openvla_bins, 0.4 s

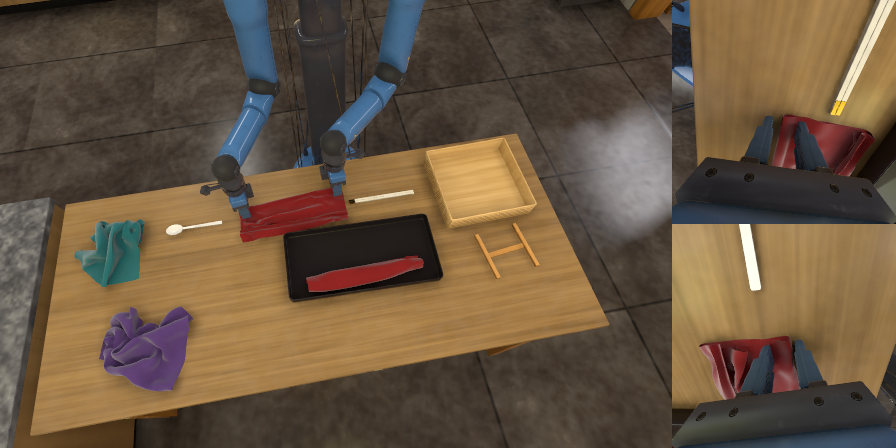R -299 -46 1264, 3 48 88, -29 -83 47, 32. L -1 -122 1294, 3 49 87, 23 85 -48, 32. Base. Camera 1121, -2 -44 -90

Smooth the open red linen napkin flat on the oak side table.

128 128 127 128 128 128 72 128 128 128 128 128 128 70 128 128 128
